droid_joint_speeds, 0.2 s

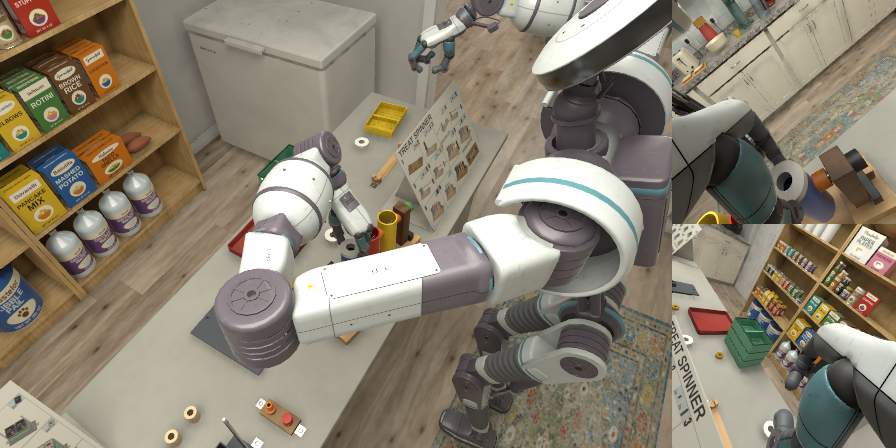R joints 147 99 -120 124 -78 52 165, 536 -411 1155, 15 14 -98, 77 61 20, 15, tips 24 33 133, 26 83 135, 9 54 93. L joints 108 51 -97 122 117 -101 -118, 440 199 1034, 1 0 -100, 98 -20 1, 29, tips 22 -23 153, 22 -89 154, 9 -56 78. Torso joints 509. Base. Camera 73 762 1907, 38 -53 -76, -85 -53 -6

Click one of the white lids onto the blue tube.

[0.00, 0.00, 0.00, 0.00, 0.00, 0.00, 0.00, 0.87, 0.000, 0.000, 0.000, 0.000, 0.000, 0.000, 0.000, 0.000, 0.000, 0.01, 0.01, 0.01, 0.00, 0.01, -0.01, 0.00, 0.88, 0.000, 0.000, 0.000, 0.000, 0.000, 0.000, 0.000, 0.000, 0.000, -0.001, 0.000, 0.000, 0.00]
